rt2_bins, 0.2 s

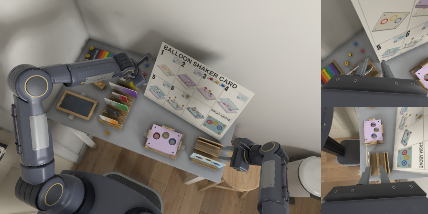R 442 -318 156, -4 49 -87, 100 7 0, 27. L 618 115 133, 35 -16 -92, -61 -79 -9, 40. Base. Camera 177 -126 1109, 33 11 -94, 41 -91 4

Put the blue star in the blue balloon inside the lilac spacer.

0 128 128 128 128 128 128 193 155 145 122 119 120 153 180 128 128 128
